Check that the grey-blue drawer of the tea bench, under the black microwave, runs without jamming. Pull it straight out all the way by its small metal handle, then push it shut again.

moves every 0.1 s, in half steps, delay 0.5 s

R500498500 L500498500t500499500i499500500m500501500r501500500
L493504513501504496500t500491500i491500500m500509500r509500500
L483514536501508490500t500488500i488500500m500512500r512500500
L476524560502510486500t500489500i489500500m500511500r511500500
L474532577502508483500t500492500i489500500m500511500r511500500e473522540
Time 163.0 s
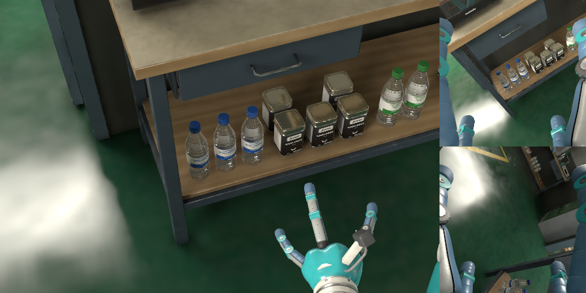C550 R648725476429521433430482569126t500427623i572500623m500572623r428500623e736753480 L533707380501519598593463506126t500573623i573500623m500427623r427500623e561761314

L474538586504506484500t500494500i489500500m500511500r511500500
L480540588504504487500t500495500i489500500m500511500r511500500
L487540587504500487500t500495500i489500500m500511500r511500500
L488540588504498487500t500494500i489500500m500511500r511500500e496530548
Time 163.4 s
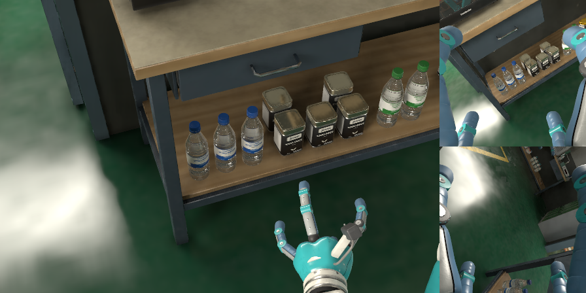C550 R648725476429521433430482569126t500427623i572500623m500572623r428500623e736753480 L530710388507517598590457501109t500561623i561500623m500439623r439500623e558762317

L490540587505496489500t500492500i489500500m500511500r511500500e499532554
L493540587504494490500t500491500i488500500m500512500r512500500e504534554
L495540586504492490500t500491500i495500500m500505500r505500500
L497542588505492491500t500491500i494500500m500506500r506500500
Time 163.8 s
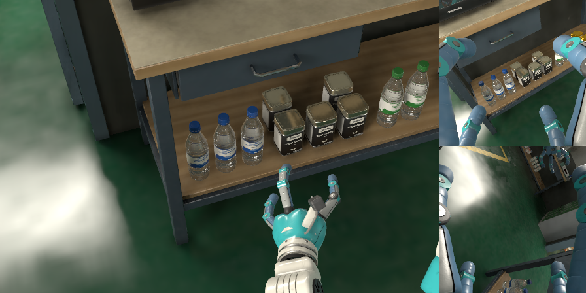C550 R648725476429521433430482569126t500427623i572500623m500572623r428500623e736752480 L526720410513513598584446496086t500553624i547500624m500453624r453500624e554768327

L497542588504490493500i498500499m500502499r502500499
L500542588505490494500t500490498i482500495m500518495r518500495
L501542586505490494500t500496500i498500500m500502500r502500500e529532568
L503542588505488494500t500490498i489500497m500511497r511500497
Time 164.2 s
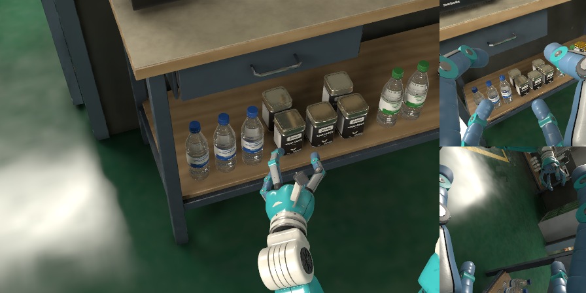C550 R648725476429521433430482569126t500427623i572500623m500572623r428500623e736752480 L524728428511510599580440497066t500543624i536500624m500464624r464500624e554775339

L503540588505488494500t500499501i506500502m500494502r494500502
L503540588505488494500
L504542586507488496500t500503501
L505542588507486496500
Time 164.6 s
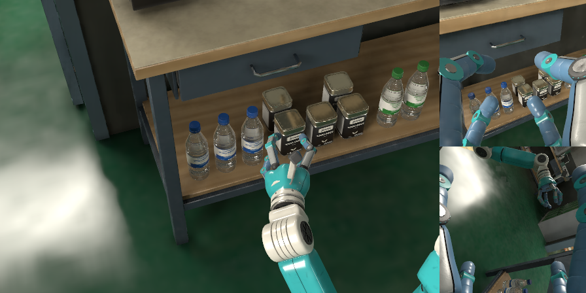C550 R648725476429521433430482569126t500427623i572500623m500572623r428500623e736752480 L524738448504505600577436500046t500533623i526500621m500474621r474500621e558781353

L505542588507486496500
L507542586507486496500i501500500m500499500r499500500
L508538576506488497500
L506528561504490498500
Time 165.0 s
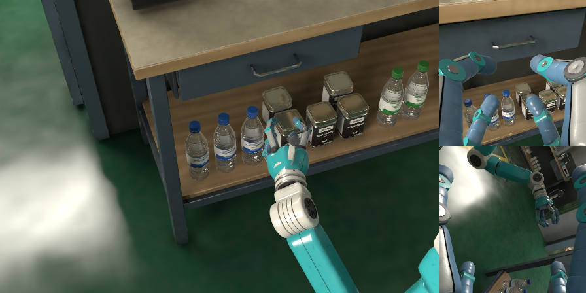C550 R648725476429521433430482569126t500427623i572500623m500572623r428500623e736752480 L525748468496501600574433504049t500532623i531500623m500469623r469500623e566786368

L502516535503494497500
L502504513501498499500
hold
hold
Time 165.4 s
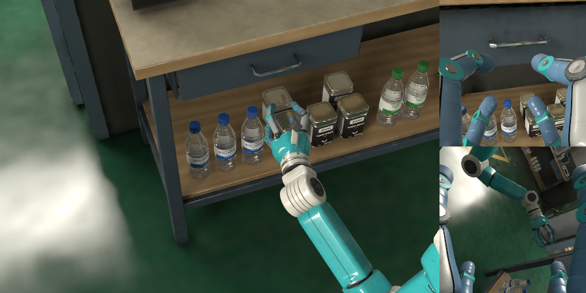C550 R648725476429521433430482569126t500427623i572500623m500572623r428500623e736752480 L527757487486496599571430507051t500532623i532500623m500468623r468500623e575787382

hold
hold
L500494497
hold
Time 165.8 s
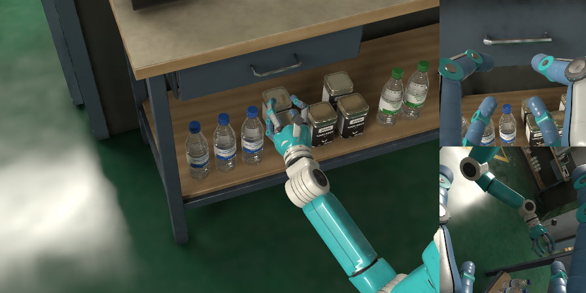C550 R648725476429521433430482569126t500427623i572500623m500572623r428500623e736752480 L527760492483495598570430508051t500532623i532500623m500468623r468500623e577787385

hold
L499496499
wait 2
L501492525
L503488555
L502488576
